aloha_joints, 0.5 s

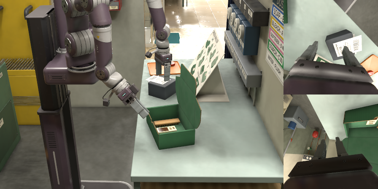R joints 50 1 60 119 -31 -46 -26, 335 -385 192, 68 -23 -70, 0 95 -31, 33. L joints -12 33 23 108 1 16 38, 395 118 133, -1 0 -100, -47 88 0, 81. Torso joints 852. Base. Camera 435 -1665 909, -8 89 -44, 100 7 -3
[-0.205, 0.577, 0.406, 1.888, 0.023, 0.277, 0.668, 0.86, 0.865, 0.019, 1.053, 2.082, -0.535, -0.804, -0.457, 0.35, 0.852, 0.000, 0.000, 0.000]

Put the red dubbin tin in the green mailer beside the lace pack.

[0.161, 0.598, 0.401, 1.848, -0.008, 0.297, 0.447, 0.86, 0.863, 0.017, 1.053, 2.082, -0.531, -0.803, -0.459, 0.35, 0.852, 0.000, 0.000, 0.000]
